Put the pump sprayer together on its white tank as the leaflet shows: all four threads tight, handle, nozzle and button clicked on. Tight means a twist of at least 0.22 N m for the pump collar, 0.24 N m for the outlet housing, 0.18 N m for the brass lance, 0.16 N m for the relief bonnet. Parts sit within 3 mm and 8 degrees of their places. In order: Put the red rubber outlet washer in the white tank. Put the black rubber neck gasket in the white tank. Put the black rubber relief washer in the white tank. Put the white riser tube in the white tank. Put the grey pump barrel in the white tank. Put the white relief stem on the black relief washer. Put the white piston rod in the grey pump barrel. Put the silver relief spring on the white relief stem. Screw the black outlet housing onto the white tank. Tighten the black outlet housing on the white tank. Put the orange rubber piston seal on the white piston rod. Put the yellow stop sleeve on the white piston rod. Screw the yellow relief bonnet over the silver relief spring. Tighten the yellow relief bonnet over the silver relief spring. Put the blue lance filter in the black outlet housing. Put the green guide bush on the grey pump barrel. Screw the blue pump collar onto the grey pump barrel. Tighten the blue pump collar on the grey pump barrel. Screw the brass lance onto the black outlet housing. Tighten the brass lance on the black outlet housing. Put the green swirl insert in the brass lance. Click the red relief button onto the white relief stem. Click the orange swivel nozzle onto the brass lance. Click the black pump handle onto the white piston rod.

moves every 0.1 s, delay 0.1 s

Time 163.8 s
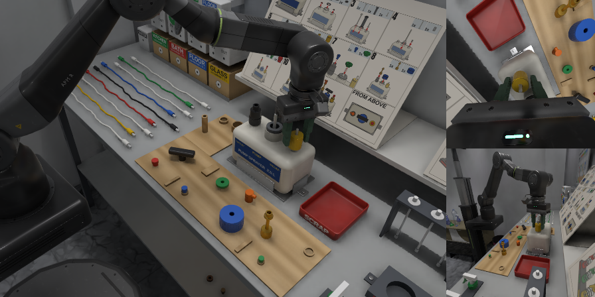C540 R545649430500600500405500469042e459554423

R499499500
R499499500500500500493
hold
hold
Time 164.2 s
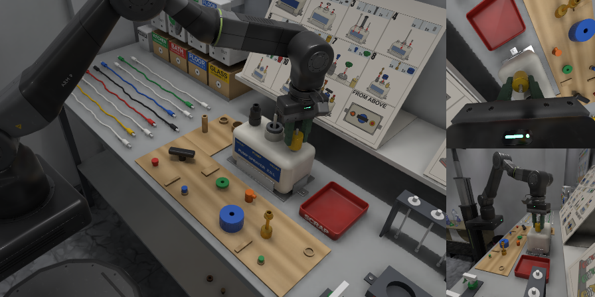C540 R545649430500600500405500468032e459554423

R499499500500504500500
R499499500500523500493
R499499500500544500504
R499499500500554500500
